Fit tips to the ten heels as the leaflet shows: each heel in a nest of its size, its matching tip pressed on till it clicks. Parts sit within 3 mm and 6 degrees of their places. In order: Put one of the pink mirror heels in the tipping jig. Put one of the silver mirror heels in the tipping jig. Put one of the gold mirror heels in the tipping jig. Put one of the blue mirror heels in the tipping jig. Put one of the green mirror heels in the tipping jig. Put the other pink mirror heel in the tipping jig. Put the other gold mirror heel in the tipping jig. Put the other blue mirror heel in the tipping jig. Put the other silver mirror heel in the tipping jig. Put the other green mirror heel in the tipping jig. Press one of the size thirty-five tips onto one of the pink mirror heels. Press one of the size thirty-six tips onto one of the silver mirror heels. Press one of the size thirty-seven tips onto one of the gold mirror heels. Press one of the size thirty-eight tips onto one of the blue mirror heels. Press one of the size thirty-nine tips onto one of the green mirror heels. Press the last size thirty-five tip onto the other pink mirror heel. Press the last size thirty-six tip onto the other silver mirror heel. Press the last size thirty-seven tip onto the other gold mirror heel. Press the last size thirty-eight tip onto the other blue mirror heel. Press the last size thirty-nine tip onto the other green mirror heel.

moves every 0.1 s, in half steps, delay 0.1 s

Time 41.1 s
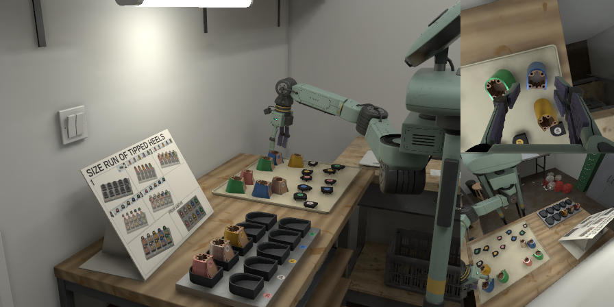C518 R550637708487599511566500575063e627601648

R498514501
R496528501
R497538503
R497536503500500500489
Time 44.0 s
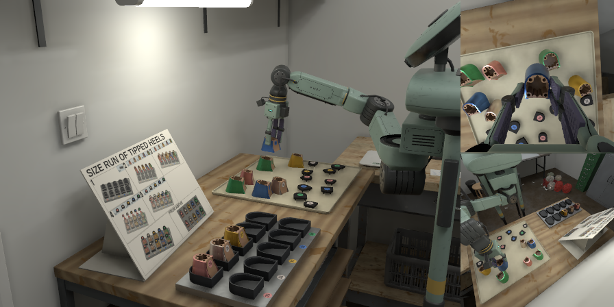C518 R541622671489599509562499579045e630592645

R469502365495494497500
R469502365495494497500
R471502365494494495500
R471500365497494497500
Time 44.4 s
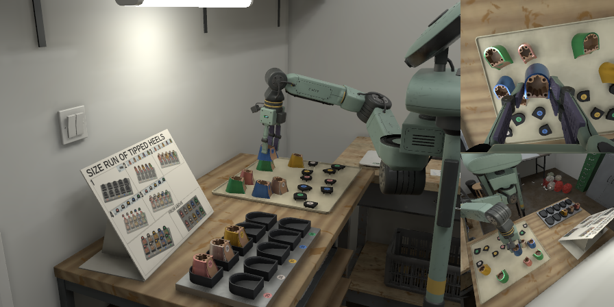C518 R535622644491599507558500581045e627589644

R472500368497494497500
R471500365495494497500e438482489
R472502367495494497500e429484485
R472502367497494497500
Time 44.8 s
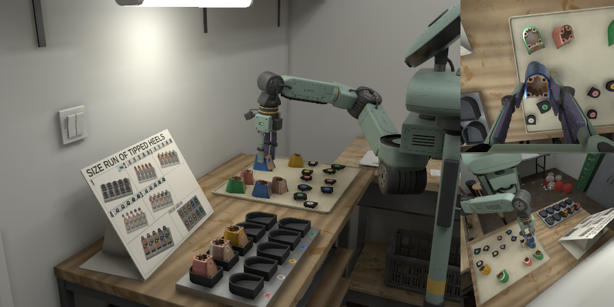C518 R530622616494600505555499584045e616584642

R471500365497494497500
R472500367497494497500e403500474
R473500370495494497500e398510471
R470502369495494497500e403498459
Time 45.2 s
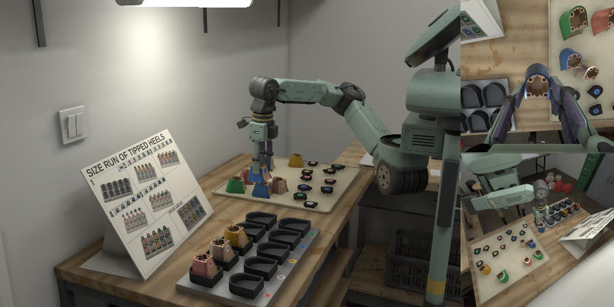C518 R524622589496600503551499586045e599580637

R470500369497494497500e396502449
R472500367497494497500e394510441
R473504370497496497500e404504434
R474510374498496499500
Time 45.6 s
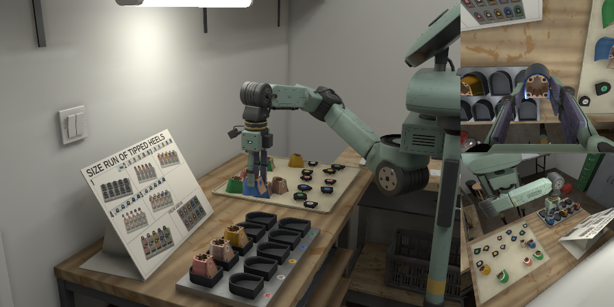C518 R518622562499600501548499588045e577581627

R477520392
R481532414498498501500e440520451
R489538447e451542475
R493540475e471540492
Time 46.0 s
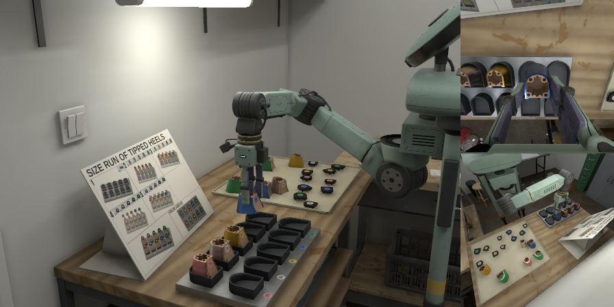C518 R513626539500600501546499589045e562581613

R498524492
R499508498
hold
hold
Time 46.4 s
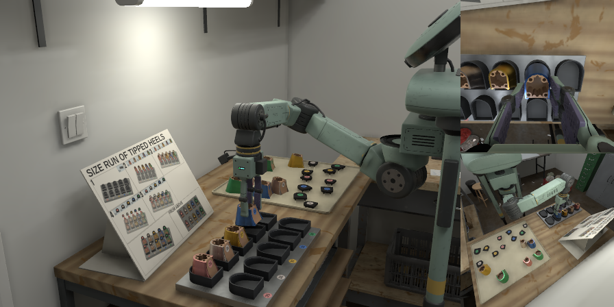C518 R512631535500600500546500589045e558586612

R500510500
R502522499
R502530499
R501532502
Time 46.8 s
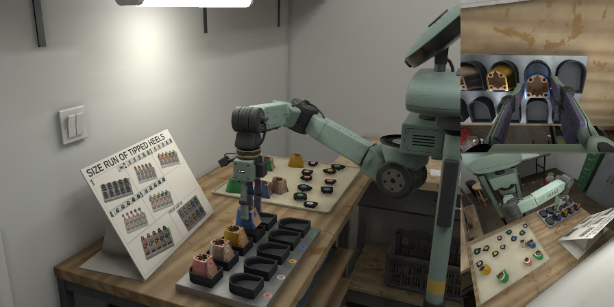C518 R513634535500600500546500589045e558587612

R501526502
R500520500
R500512500
R500506500500500500517
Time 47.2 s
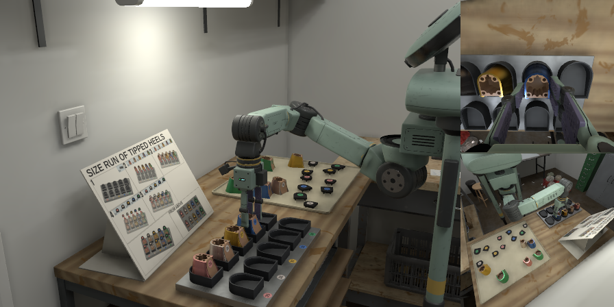C518 R513639535500600500546500589045e557589613

R500502500
hold
hold
hold
